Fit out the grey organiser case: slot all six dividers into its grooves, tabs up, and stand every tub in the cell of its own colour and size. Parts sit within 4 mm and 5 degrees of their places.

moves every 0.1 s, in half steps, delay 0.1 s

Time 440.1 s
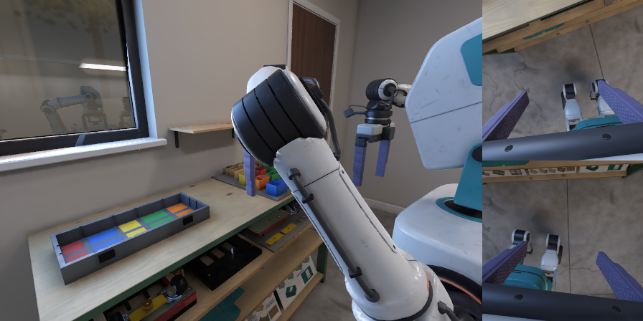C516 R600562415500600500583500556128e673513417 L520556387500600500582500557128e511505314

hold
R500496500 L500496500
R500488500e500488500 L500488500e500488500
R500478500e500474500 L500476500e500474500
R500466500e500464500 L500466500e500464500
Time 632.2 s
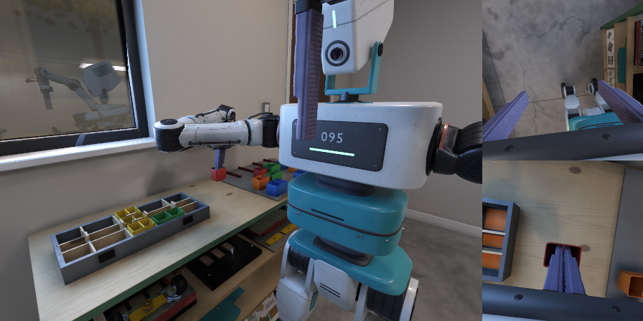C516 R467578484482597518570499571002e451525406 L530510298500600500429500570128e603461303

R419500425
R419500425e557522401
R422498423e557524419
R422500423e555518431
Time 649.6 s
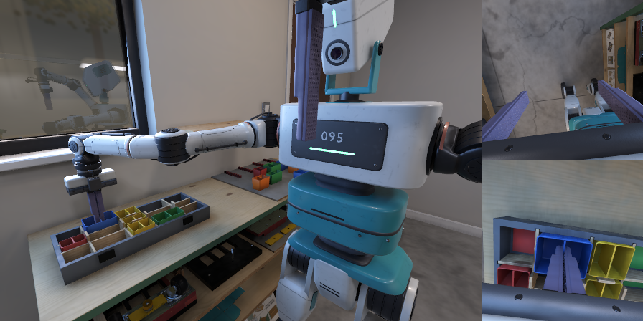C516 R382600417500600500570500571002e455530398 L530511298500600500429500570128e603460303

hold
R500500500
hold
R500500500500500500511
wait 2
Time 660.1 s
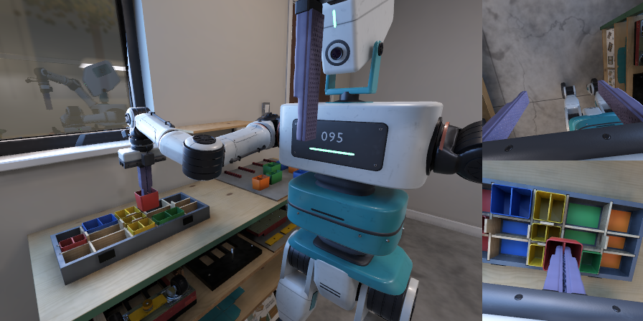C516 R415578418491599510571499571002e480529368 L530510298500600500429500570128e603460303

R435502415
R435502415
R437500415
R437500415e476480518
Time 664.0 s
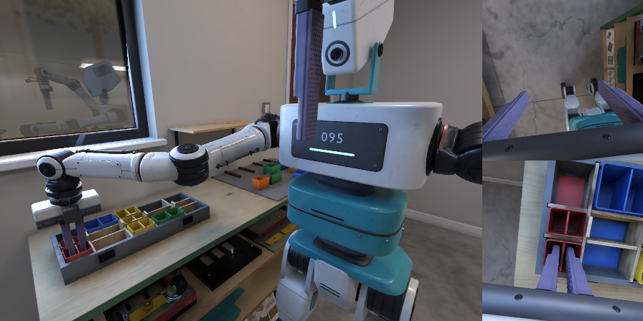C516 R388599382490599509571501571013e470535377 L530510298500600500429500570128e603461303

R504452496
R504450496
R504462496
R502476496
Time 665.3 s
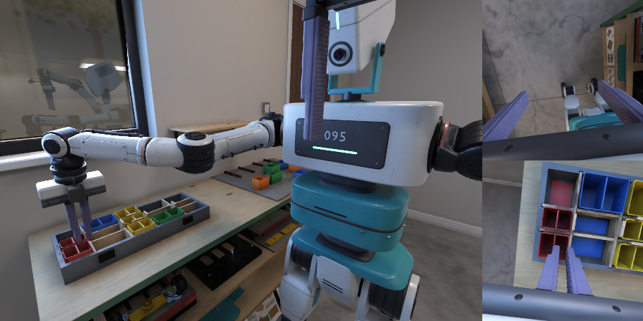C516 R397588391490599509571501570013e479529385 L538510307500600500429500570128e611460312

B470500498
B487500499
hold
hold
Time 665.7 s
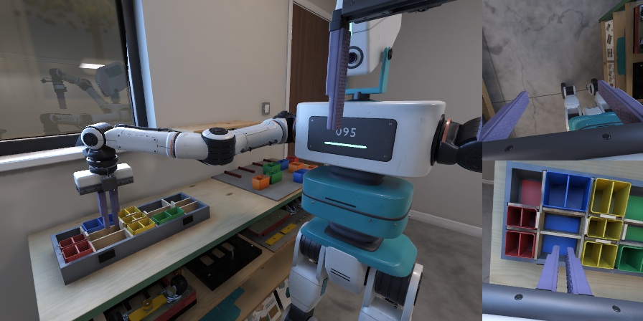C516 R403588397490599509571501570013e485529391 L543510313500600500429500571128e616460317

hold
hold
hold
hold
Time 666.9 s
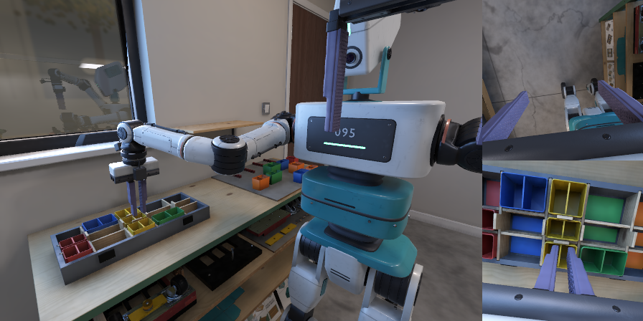C516 R422587422491599507571502570017e494532383 L543510313500600500429500571128e616460317

R567498585e506506497
R570498584500500496500e500502500
R572498582e491504507
R570498582
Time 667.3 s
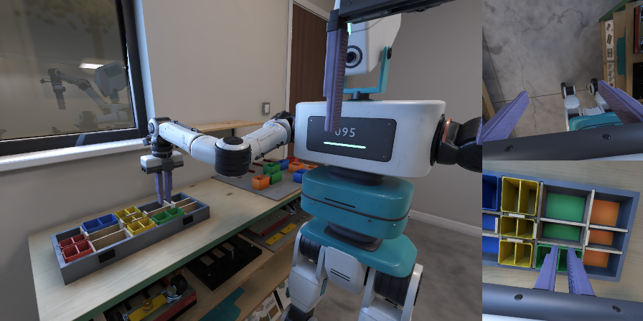C516 R437586440492599506571501570017e494533383 L543511313500600500429500571128e616460317

R570498582500500498500
R572498580498500496500
R574498578
R576500576
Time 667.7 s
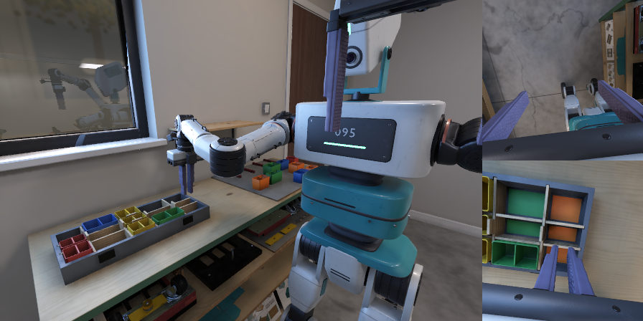C516 R453586458493600505571501570017e489534388 L543510313500600500429500571128e616460317

R577500574500500498500e460492538
R577500574e456464540
R579500573498500496500e448462551
R581500571
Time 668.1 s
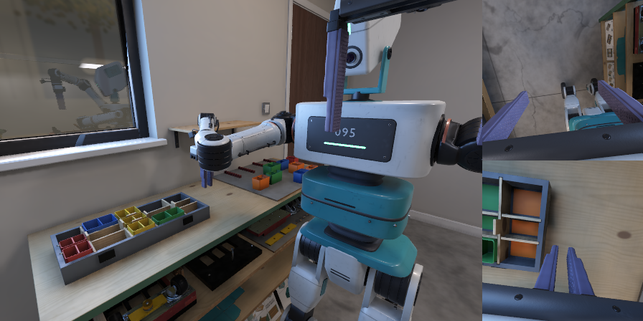C516 R468586472493600504571502570017e479529397 L543510313500600500429500571128e616460317

R583500571
R583498569500498496500
R586500565
R586500563500500498500
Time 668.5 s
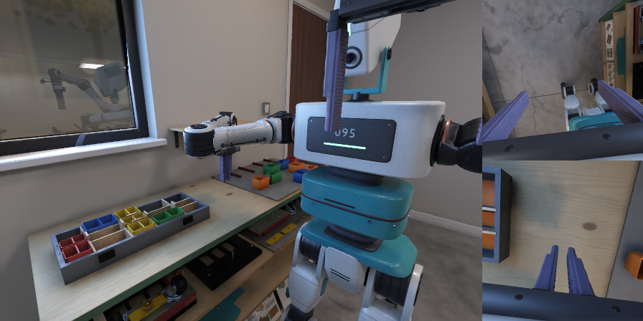C516 R489586489496600503571501571017e467527417 L543510313500600500429500571128e616460317

R586500561500500498500
R588502562e475498626
R590502560500500496500
R590500558
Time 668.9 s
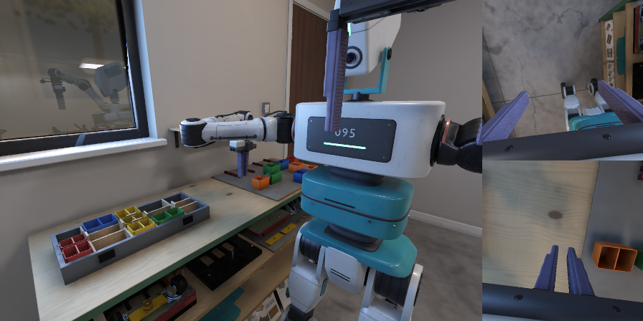C516 R509586503496600503571501571017e461525446 L543510313500600500429500571128e616460317

R591502556498500498500
R593502556
R595502554500500498500
R595502552
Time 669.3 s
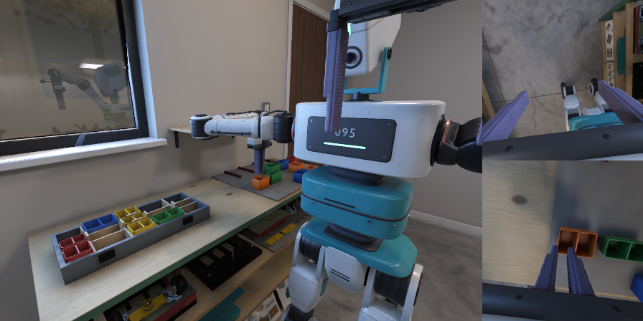C516 R529586515497600501571501571017e467523476 L543510313500600500429500571128e616460317

R595502550500500496500
R595502550
R595502548500500498500
R598502546
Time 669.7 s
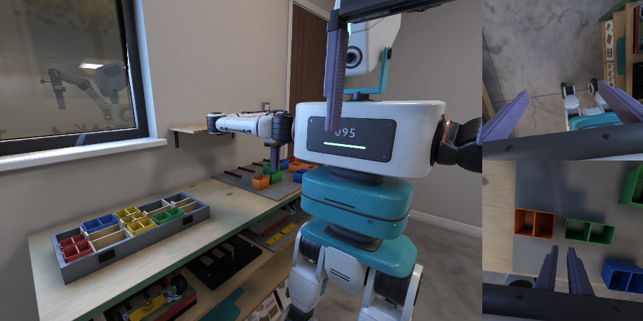C516 R551587526498600500570501571017e482523499 L543510313500600500429500571128e616460317

R598502544500500498500
R596502544
R594504542
R587506537500500496500
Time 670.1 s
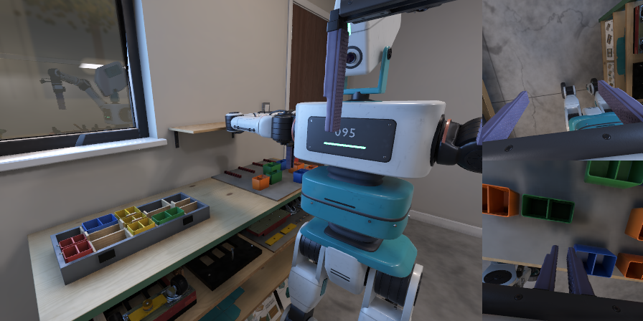C516 R570587534499600500570501571017e501524514 L543510313500600500429500571128e616460317

R564514527
R538520518
R515514510
R504504502
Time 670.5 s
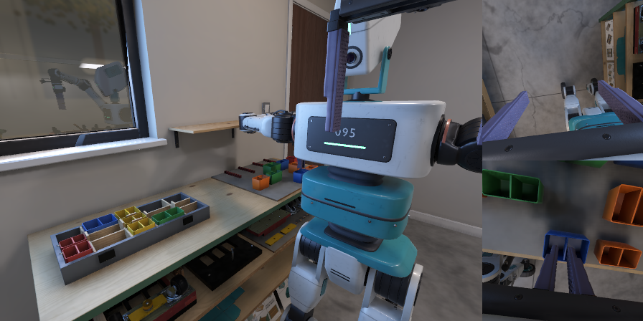C516 R582591540500600499570501571017e510525519 L543510313500600500429500571128e616460317

hold
hold
hold
hold
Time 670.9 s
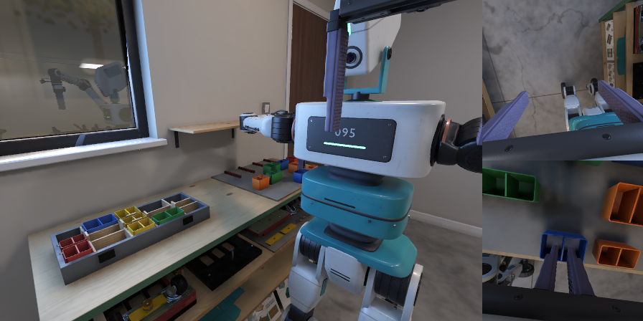C516 R582591540500600500570500571017e510525518 L543510313500600500429500571128e616460317

hold
R498500498
hold
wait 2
R500510502
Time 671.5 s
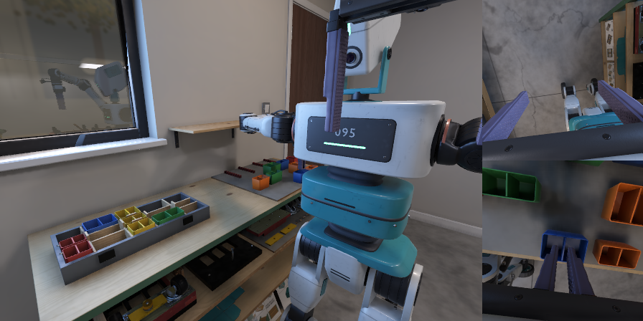C516 R582591539500600500570500571017e510525518 L543510313500600500429500571128e616460317

R500522502
R500530502
R500534500
R500532500
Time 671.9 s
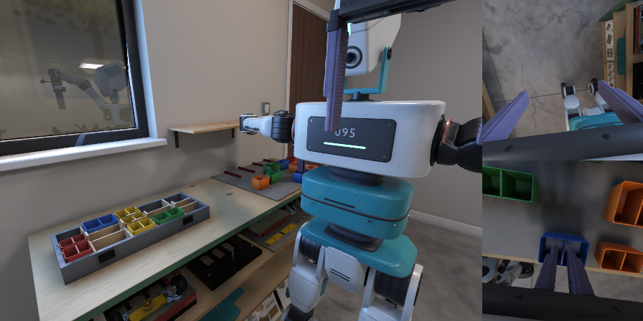C516 R582597540500600500570500571017e510527518 L543510313500600500429500571128e616460317

R500526500
R500514500
hold
hold
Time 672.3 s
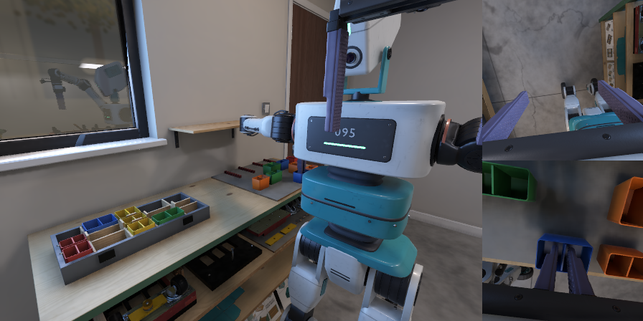C516 R582600540500600500570500571017e510528518 L543510313500600500429500571128e616460317

R500500500500500500483
hold
hold
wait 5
R498482500
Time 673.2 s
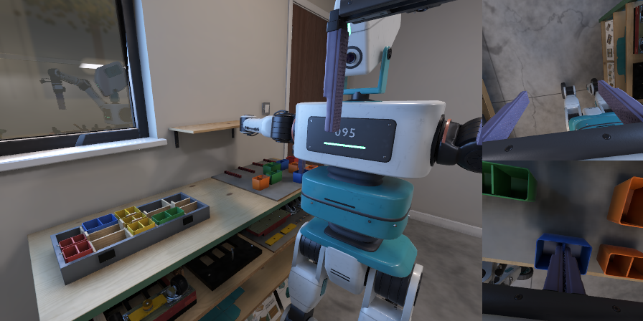C516 R582600540500600500570500571002e510528518 L543510313500600500429500571128e616460317

R498460500
R498438500
R494424495
R477428488
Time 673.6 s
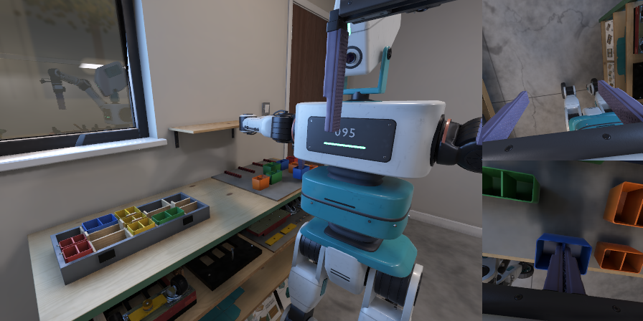C516 R581590540500600500570500571002e509525518 L543510313500600500429500571128e616460317

R454444479
R429468468
R412488461
R406496454
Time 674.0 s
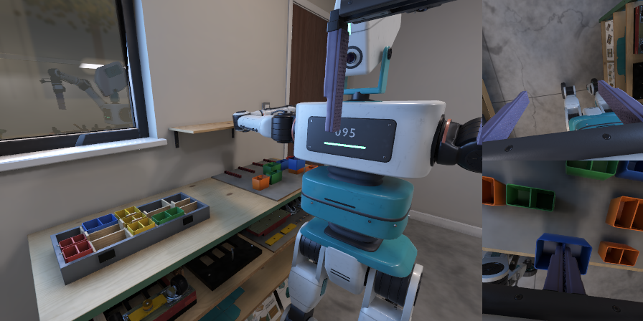C516 R567580533501600500570499571002e495523511 L543510313500600500429500571128e616460317

R405498452
R407498450
R407496450e426506418
R407496448e431512408
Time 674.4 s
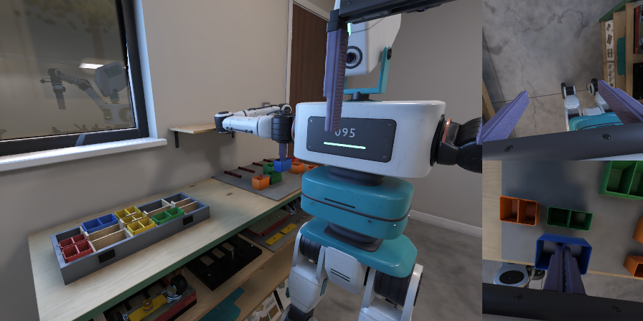C516 R546579522501600501570499571002e477524493 L543511313500600500429500571128e616460317

R407498446e440514399
R409498446e445514390
R412498442e452502380
R412498440e463480371
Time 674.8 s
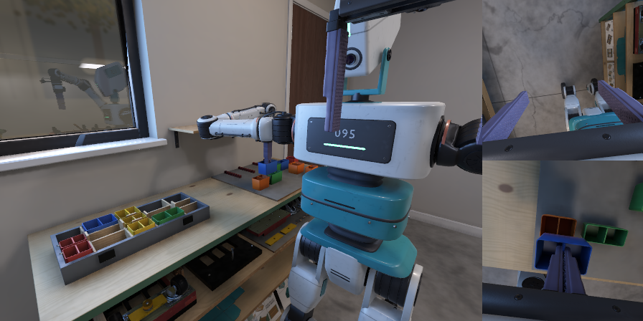C516 R525579510501600500570499571002e464526468 L543510313500600500429500571128e616460317

R412496440e476470361
R414498439e491472356
R414498437e507480360
R416498435e520496367
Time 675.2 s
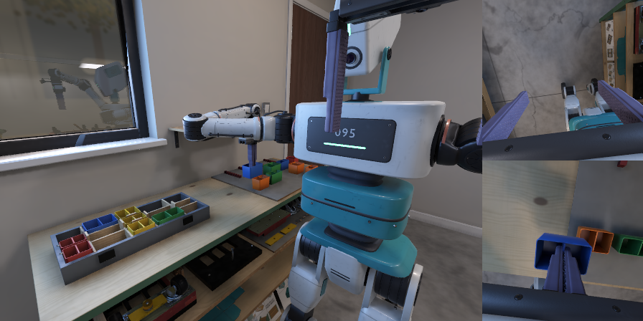C516 R509578498501600500570499571002e462521436 L543511313500600500429500571128e616460317

R419498433e532492369
R419498431e545480376
R419498429
R421498427
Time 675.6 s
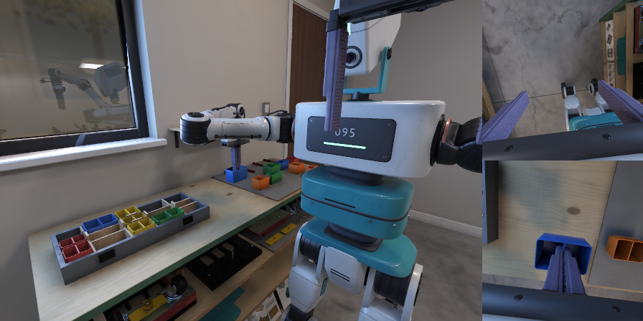C516 R490578483501600500570499571002e471520408 L543511313500600500429500571128e616460317

R423500426e559500414
R423500426e560486426
R423498426e557488438
R425500426e549502451
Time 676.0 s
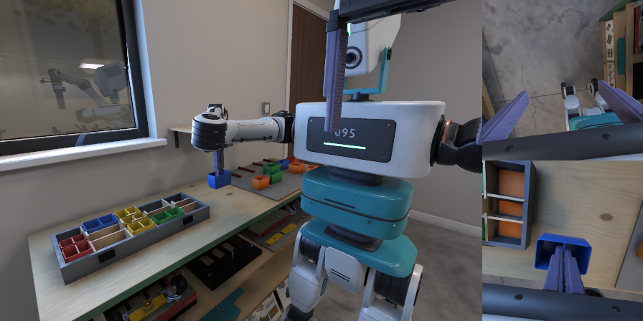C516 R471578465501600500570499571002e484519391 L543510313500600500429500571128e616460317

R425500426
R423500426
R425500426
R425502426
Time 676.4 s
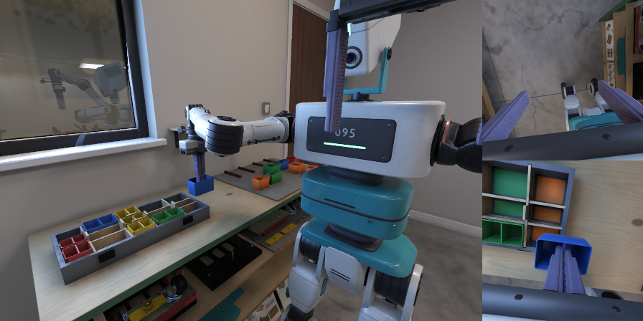C516 R456578450501600500570499571002e492521384 L543510313500600500429500571128e616460317

R423502426
R423500426
R425500428
R425502428
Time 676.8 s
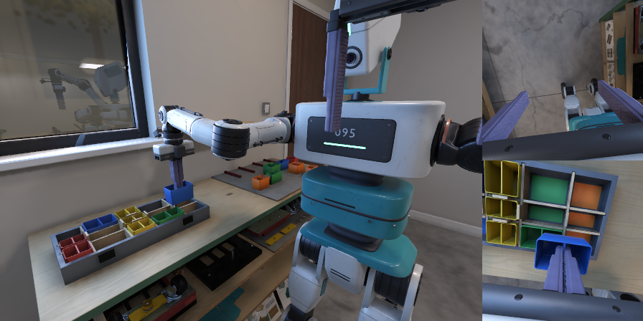C516 R438578431501600500570499571002e494522383 L543510313500600500429500571128e616460317

R423502428
R423500428e485492512
R423500426e476488520
R423502426e471492525
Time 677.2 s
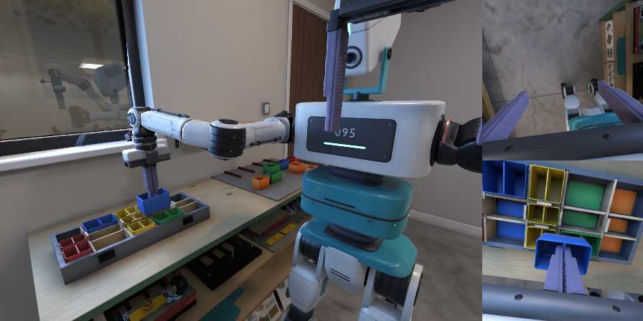C516 R421578414501600500570499571002e490521386 L543510313500600500429500571128e616460317

R425502428e464494532
R427504432
R434508441
R452516459498500504500
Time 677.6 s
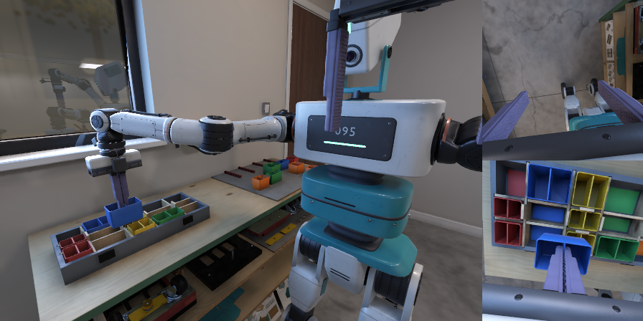C516 R406580399501600501570499571002e480520395 L543511313500600500429500571128e616460317

R472524479
R489518493
hold
hold
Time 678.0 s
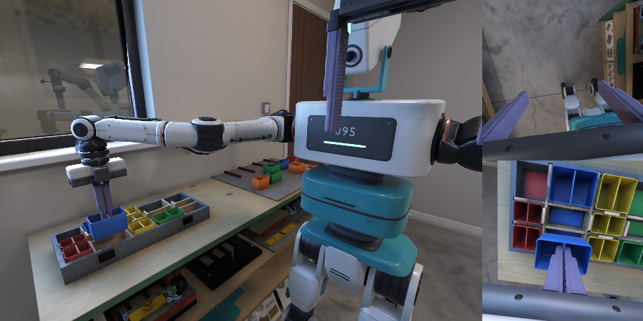C516 R403583395500600500570500571002e478522398 L543510313500600500429500571128e616460317

hold
hold
R500500504
hold
hold
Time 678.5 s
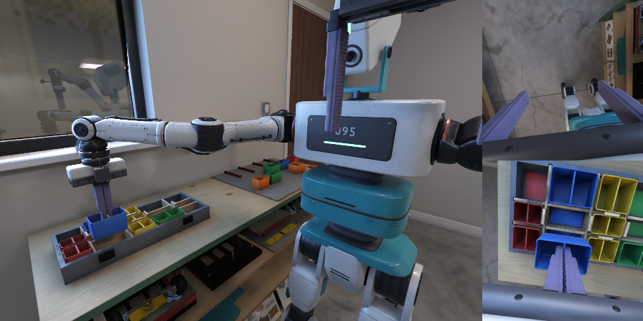C516 R403583396500600500570500571002e478522398 L543510313500600500429500571128e616460317

hold
R500504502
R500510502
R500516500502502500500
R500520500
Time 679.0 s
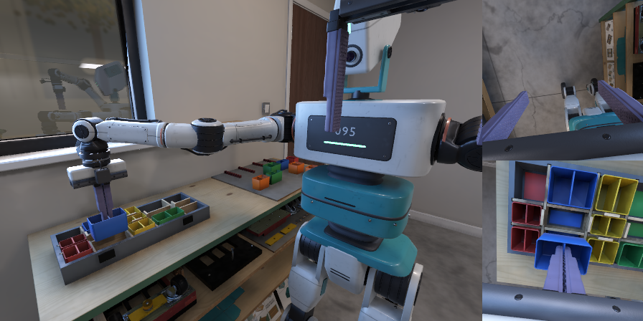C516 R403585396500600500571500571002e478523398 L543510313500600500429500571128e616460317

R500522500500500500500
R500524500
R500528500
R500532500
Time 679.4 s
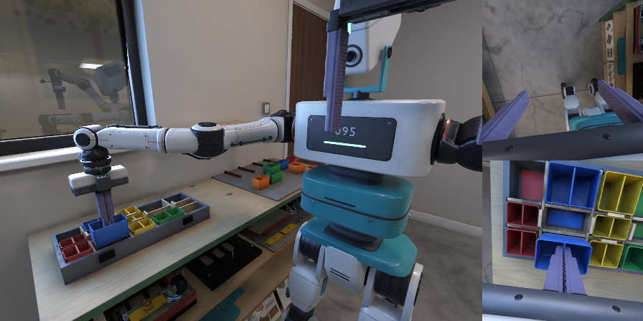C516 R403592396500600500571500571002e478526398 L543510313500600500429500571128e616460317

R500534500
R500534500
R500532500
R498530500
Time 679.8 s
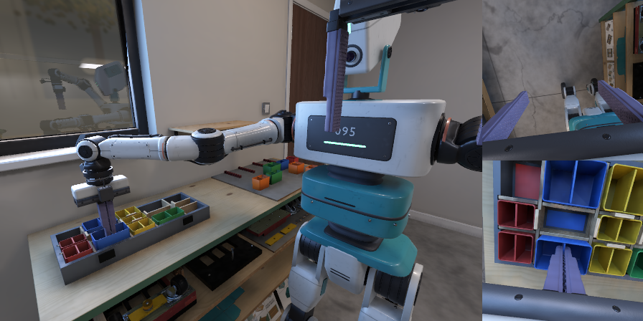C516 R403598396500600500571500571002e478530398 L543510313500600500429500571128e616460317

R500518500
R500504500
hold
hold
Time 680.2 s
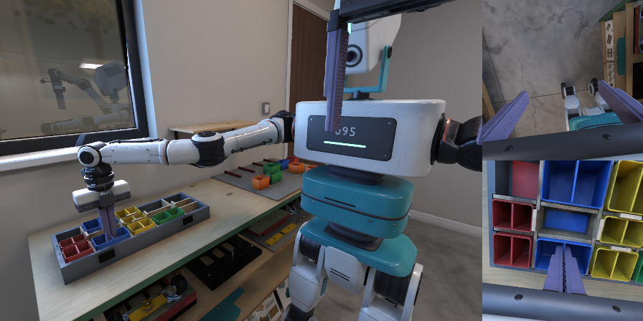C516 R403601396500600500571500571002e478531399 L543510313500600500429500571128e616460317

hold
hold
R500500498
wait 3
R500500500500500500511
hold
hold
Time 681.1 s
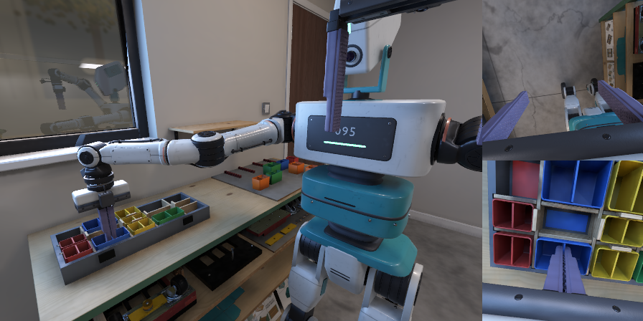C516 R403601396500600500571500571013e478531398 L543510313500600500429500571128e616460317

hold
R500490500
R500472500
R504454504e505468490
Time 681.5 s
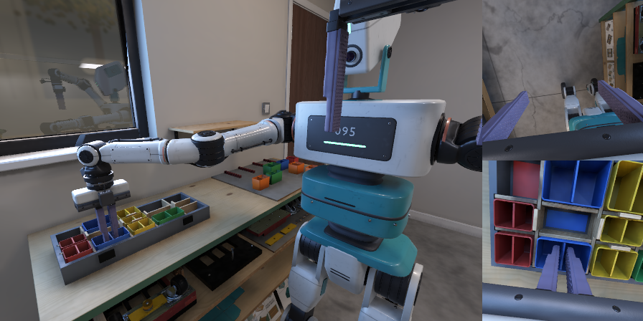C516 R403596396500600500571500571013e478530398 L543511313500600500429500571128e616460317

R511442513e512464483
R527450531
R547472555
R561490571500500500504
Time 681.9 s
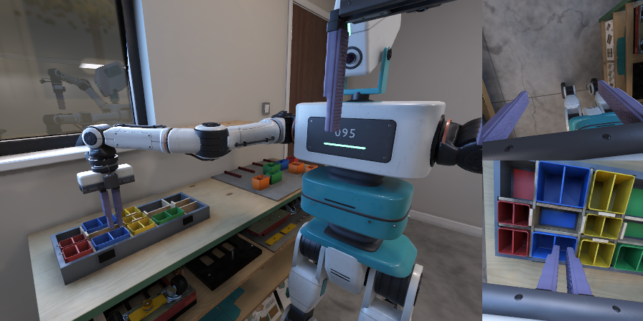C516 R408588403499600500571501571013e483525392 L543510313500600500429500571128e616460317

R570496580
R572498584502500498500
R574500584e524504480
R574500582e515500488
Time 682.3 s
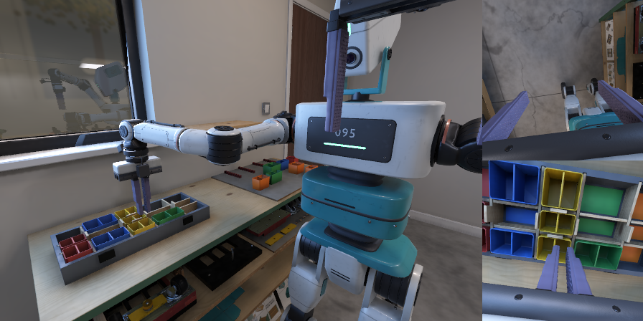C516 R426587423499600500571501571017e491526385 L543510313500600500429500571128e616460317

R574498582e511500491
R576498582
R576498580
R576498580
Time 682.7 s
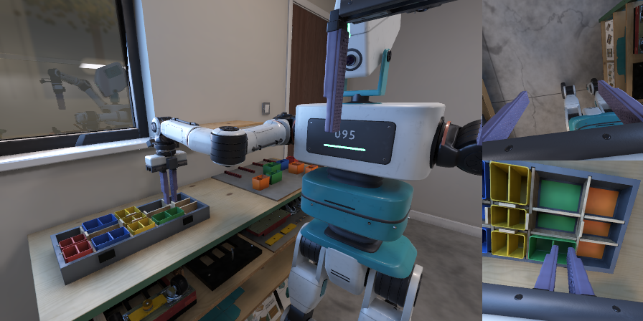C516 R443586441499600500571501571017e492527384 L543510313500600500429500571128e616461317

R576500580
R576500580
R578498581
R578498579
